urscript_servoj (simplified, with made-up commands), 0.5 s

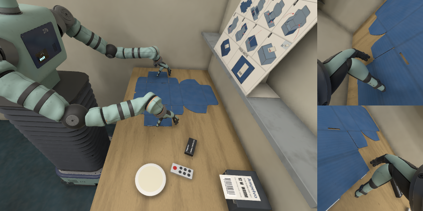R joints 49 13 -21 57 44 -70 24, 629 -115 823, -5 -2 -100, 94 33 -5, 81, tips 12 -10 103, 18 89 104, 4 90 105. L joints 38 28 -5 64 37 -77 46, 612 372 824, -5 -2 -100, -94 -33 6, 81, tips 13 10 103, 18 -89 104, 3 -90 105. Torso joints 287. Base. Camera 582 -599 1405, 0 73 -68, 100 3 3
right: servoj([0.8596, 0.2218, -0.3637, 0.9884, 0.7691, -1.2226, 0.4273])
right: rq_move(0)
right: set_thumb([0.012, -0.010, 0.103])
right: set_index([0.018, 0.089, 0.104])
right: set_middle([0.004, 0.090, 0.105])
left: servoj([0.6625, 0.4912, -0.0867, 1.1113, 0.6534, -1.3370, 0.8008])
left: rq_move(0)
left: set_thumb([0.013, 0.010, 0.103])
left: set_index([0.018, -0.089, 0.104])
left: set_middle([0.003, -0.090, 0.105])
set_torso([0.287])
set_base([0.000, 0.000, 0.0000])

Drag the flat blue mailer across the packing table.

right: servoj([0.7692, 0.2433, -0.3651, 1.1073, 0.7582, -1.2507, 0.4523])
left: servoj([0.5886, 0.4611, -0.0935, 1.2201, 0.6211, -1.3731, 0.8587])
left: set_middle([0.003, -0.089, 0.105])
set_base([0.000, 0.000, -0.0003])
